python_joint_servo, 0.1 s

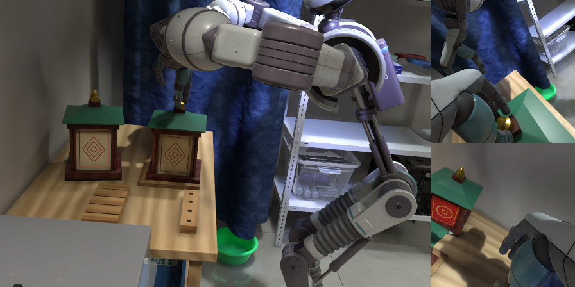R joints 133 31 -95 119 66 -75 75, 652 69 1061, 0 0 -100, 95 32 0, 52, tips 21 22 153, 30 94 155, 6 94 154. L joints -9 103 42 124 127 -55 -45, 540 275 1057, 1 -5 -100, -22 97 -6, 26, tips 19 -35 153, 34 -82 155, 8 -79 154. Torso joints 407. Base. Camera 80 1475 1410, 25 -90 -35, -95 -30 10
right.servo_j([2.318, 0.542, -1.651, 2.084, 1.145, -1.302, 1.309])
right.gripper.move(0.052)
right.move_thumb(0.021, 0.022, 0.153)
right.move_index(0.030, 0.094, 0.155)
right.move_middle(0.006, 0.094, 0.154)
left.servo_j([-0.154, 1.800, 0.724, 2.161, 2.217, -0.960, -0.788])
left.gripper.move(0.026)
left.move_thumb(0.019, -0.035, 0.153)
left.move_index(0.034, -0.082, 0.155)
left.move_middle(0.008, -0.079, 0.154)
torso.move(0.407)
base.move(0.000, 0.000, 0.000)

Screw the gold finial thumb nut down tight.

right.move_thumb(0.021, 0.021, 0.153)
left.servo_j([-0.154, 1.800, 0.724, 2.161, 2.217, -0.961, -0.789])
left.gripper.move(0.047)
left.move_thumb(0.021, -0.023, 0.153)
left.move_index(0.034, -0.092, 0.154)
left.move_middle(0.009, -0.093, 0.154)
